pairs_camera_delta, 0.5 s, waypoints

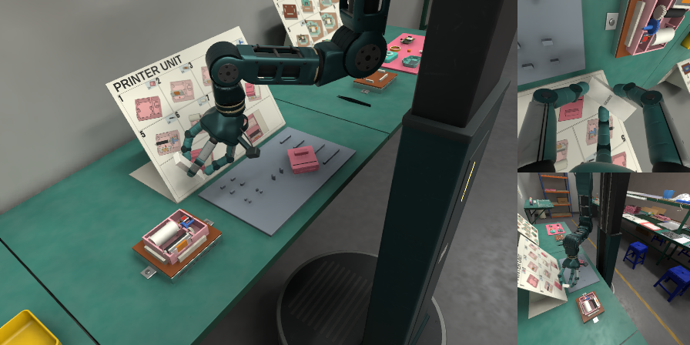R -138 -16 838, -56 72 41, -76 -25 -60, 41, tips 0 -34 152, 22 13 153, -23 13 153. Base. Camera 590, -7 -78 -62

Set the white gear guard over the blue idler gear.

position x=-8 y=+26 z=-32 rotation rx=+13.8 ry=-25.8 rz=-22.0 grip=-15 thumb thumb_x=+0 thumb_y=+0 thumb_z=+0 index index_x=-7 index_y=-4 index_z=-3 middle middle_x=+7 middle_y=-4 middle_z=-3
